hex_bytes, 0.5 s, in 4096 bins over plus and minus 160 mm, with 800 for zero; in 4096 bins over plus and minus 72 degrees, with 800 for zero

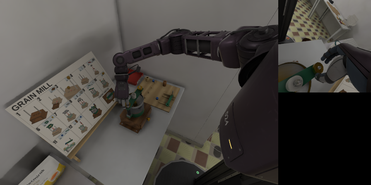R -82 519 405, -1 100 0, 2 0 -100, 35, tips 13 16 105, 20 63 106, 5 63 106, -8 34 56, -18 33 50. Base. Camera 742, -3 74 67, 100 4 0

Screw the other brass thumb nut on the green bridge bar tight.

80E7FA84E800800800906800800800800800800800800800800800800800800800800800800
